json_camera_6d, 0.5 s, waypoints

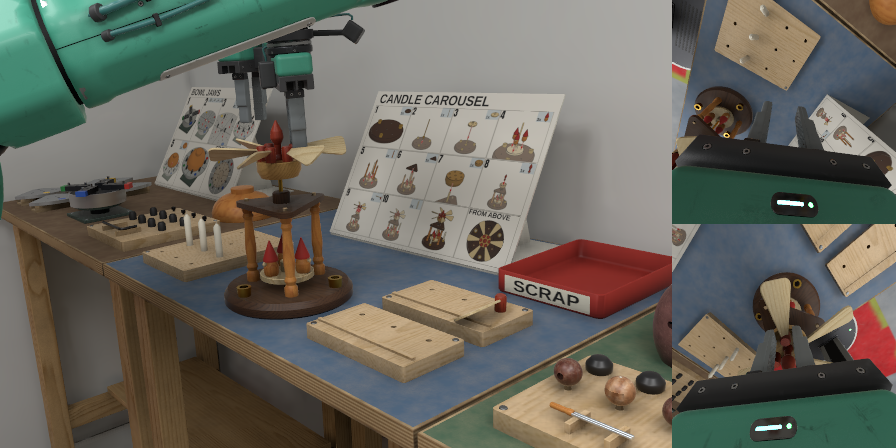R -54 -119 1016, 8 96 25, 15 24 -96, 22. L -145 -191 1244, 6 97 24, 52 -24 82, 32. Base. Camera 362, -6 -97 -24
{"right": {"position": [-0.054, -0.119, 1.016], "rotation": [0.985, -0.118, 0.127, 0.153, 0.239, -0.959], "gripper": 0.022}, "left": {"position": [-0.145, -0.191, 1.244], "rotation": [-0.854, -0.077, 0.515, 0.517, -0.237, 0.822], "gripper": 0.032}, "base": [0.000, 0.000, 0.000]}

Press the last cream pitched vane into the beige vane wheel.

{"right": {"position": [-0.050, -0.160, 1.000], "rotation": [0.994, -0.097, 0.045, 0.068, 0.245, -0.967], "gripper": 0.022}, "left": {"position": [-0.145, -0.191, 1.244], "rotation": [-0.854, -0.078, 0.515, 0.517, -0.237, 0.822], "gripper": 0.032}, "base": [0.000, 0.000, 0.000]}
